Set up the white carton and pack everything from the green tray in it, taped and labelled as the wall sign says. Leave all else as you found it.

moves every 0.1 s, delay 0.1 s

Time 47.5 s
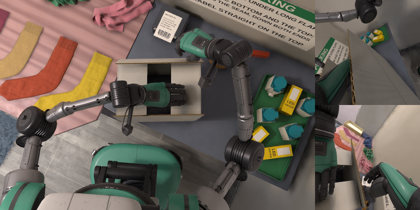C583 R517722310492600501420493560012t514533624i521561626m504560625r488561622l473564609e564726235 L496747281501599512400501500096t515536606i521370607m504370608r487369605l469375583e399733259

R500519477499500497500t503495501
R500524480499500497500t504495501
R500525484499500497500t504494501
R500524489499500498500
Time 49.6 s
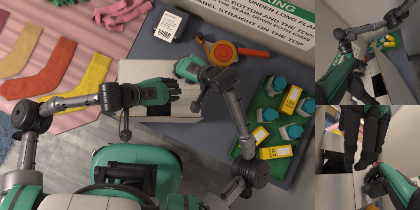C583 R517738299500600500420500560014t516532625i521561625m504561625r488561622l473564609e570734223 L496721279508599510403511477096t515519619i521402627m504399625r487399622l472398603e399721265

L501487495498483493500t500491504m500512500r500512500l500508504
Rt498497501 L500488494498483492500t500488503i500506499m500511500r500511500l500501501
L500487494497482492500t500490502m500505500r500505500l500504502
Ri500499500m500499500 L500487494497482493500t500491501i500506500m500504500r500503500l501508502
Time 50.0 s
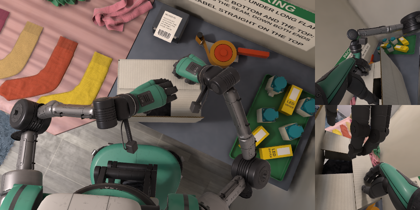C583 R517738299500600500420500560014t516533625i521561625m504561625r488561622l473564609e570734223 L497716276517598511414520454080t515507624i521410625m504413625r487413621l472405607e399721265

L501487494498483493500t500490500i500504500l500504502
L502488494498483493500t500489500r500502500l500504501e503488503
L502489493498483493500t501497500i500503500m500502500e501482505
Ri499499500 L501491493498483493500t501486500i500509499m500504499e503485504
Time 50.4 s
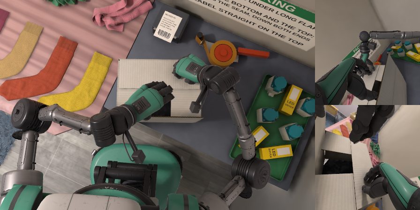C583 R517738299500600500420500560013t515533625i521561625m504560625r488561622l473564609e570733223 L497710273524596513431526432064t515495624i521415625m504416625r487415622l472412609e401716266

L500498492498485494500t500499500i501500500m499500500l500501500e503490503
L501513492498490496500t500497500i500499500m499500500e499500500
L501527495i500495501m500497501e494511497
L501527505499500501500i500498500
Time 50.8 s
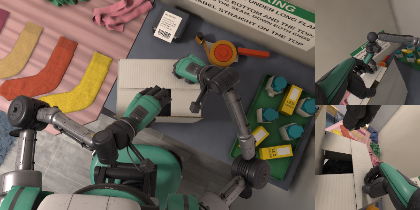C583 R517738299500600500420500560013t514533625i520561626m504560625r488561622l473564609e570734223 L497712269528595516447529420058t515491625i521418625m504417625r487415622l473413609e400716266

Rt500496500 L501519516498501502500m500499500
L501512525496500503500
Ri501499499 L501510529494500504500
Rm500501500 L497511529494500504500
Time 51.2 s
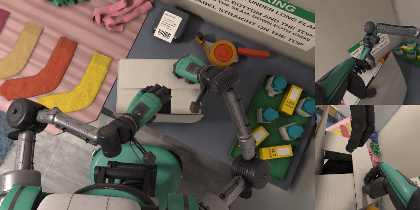C583 R517738299500600500420499560013t514532624i520560625m504560625r488561622l473564609e570734223 L497719276525596512446524420062t517492625i521416625m504416625r487415622l472413609e398719265

Ri501500500 L493515528495500504500
Rt502496501i500501500 L490519526496500504500t494496499
Rt502502500i500499500m500498500 L488522524495500504500t491496499
Rt502506498i500497499m500497499 L487525520495500503500t489496499
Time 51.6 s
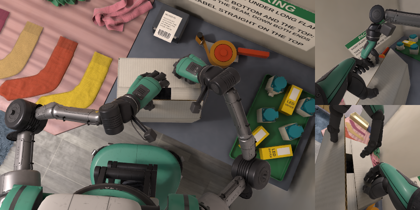C583 R517738299499600501420499560012t513534623i521560625m504561625r488561622l473564609e570734223 L494725285520598504445514418062t522492624i521416625m504416625r487415622l472413609e395721264

Rt503508498i500496499 L488526517496500503500t488496500
L491525513497500504500t488496500
Rt501502500 L494523509497500503500t489496500
Ri500498500 L497522505497500503500e495504497
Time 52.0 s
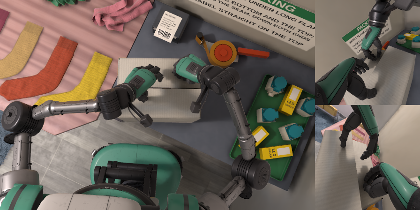C583 R517738299499600501420499560003t516541621i521559624m504558624r488561622l473564609e570734223 L490734290516599497445507417061t516491624i521416625m504416625r487415622l472413609e392723263

Rt499491503i500502501m500503501 L499520504498501502500
Ri500503502 L500513503499501501500
L500507501t497499500
Rt499493502i500503502 Lt498499500
